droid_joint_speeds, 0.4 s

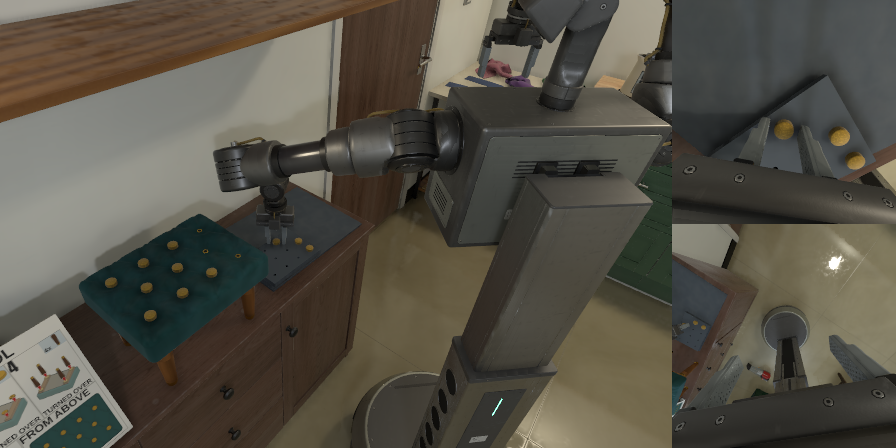R joints 159 8 -123 113 -40 55 -160, 381 -70 581, 0 0 -100, 0 -100 0, 110. L joints 40 66 -69 89 -63 -18 98, 390 514 38, 0 0 -100, -12 -99 0, 37. Torso joints 876. Base. Camera -652 525 970, 76 -14 -64, -14 -99 6

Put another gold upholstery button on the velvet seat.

[0.00, 0.00, 0.00, 0.00, 0.00, 0.00, 0.00, 0.00, 0.00, 0.00, 0.00, 0.00, 0.00, 0.00, 0.00, 1.00, 0.000, 0.000, 0.000, 0.000]
